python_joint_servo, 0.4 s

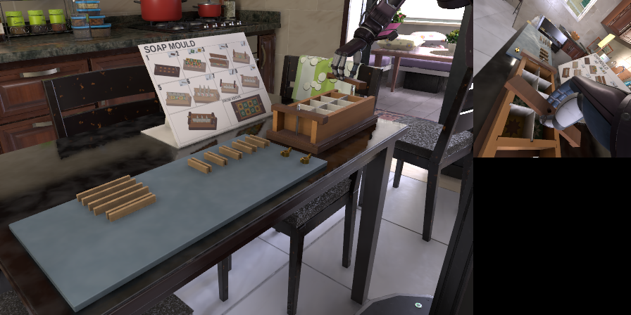R joints 55 136 -121 102 13 40 54, 69 -511 915, 11 4 -99, 99 11 11, 22, tips 13 19 105, 18 53 106, 4 54 105, -11 52 103, -23 49 92. Torso joints 672. Base. Camera 719 471 1166, -27 -87 -42, -96 30 -1
arm.servo_j([0.953, 2.380, -2.109, 1.774, 0.224, 0.701, 0.934])
arm.gripper.move(0.022)
arm.move_thumb(0.013, 0.019, 0.105)
arm.move_index(0.018, 0.053, 0.106)
arm.move_middle(0.004, 0.054, 0.105)
arm.move_ring(-0.011, 0.052, 0.103)
arm.move_little(-0.023, 0.049, 0.092)
torso.move(0.672)
base.move(0.000, 0.000, 0.000)

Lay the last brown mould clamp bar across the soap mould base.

arm.servo_j([0.919, 2.286, -2.135, 1.524, 0.075, 0.977, 0.825])
arm.gripper.move(0.007)
arm.move_thumb(0.014, 0.031, 0.102)
arm.move_index(0.017, 0.045, 0.103)
arm.move_middle(0.004, 0.053, 0.105)
arm.move_ring(-0.010, 0.048, 0.101)
